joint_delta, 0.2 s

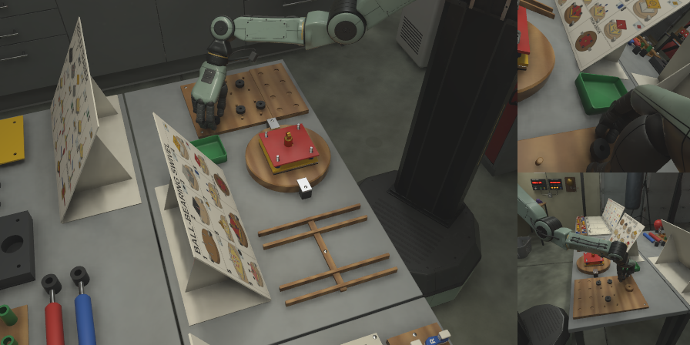R joints 59 41 45 36 -77 -79, 518 -491 20, 0 0 -100, 97 25 0, 40, tips 19 27 149, 31 86 150, 8 86 150, -13 49 79. Torso joints 710. Base. Camera 1275 382 1071, -49 -45 -75, -67 75 -2

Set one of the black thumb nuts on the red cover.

R500500500500499497500t500501500i500500500m500500500r500500500 B500500500
